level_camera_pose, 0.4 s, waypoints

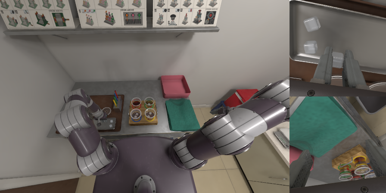R 457 622 265, -32 93 17, -49 -1 -87, 94. L -378 871 351, 0 100 0, -100 0 -4, 21. Base. Camera 929, 0 81 59, 100 0 0
R614655316468593517451499413094 L406718338500600500400500496021 B500500500

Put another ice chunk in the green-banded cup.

R615655316 L438697351500600501400500501017
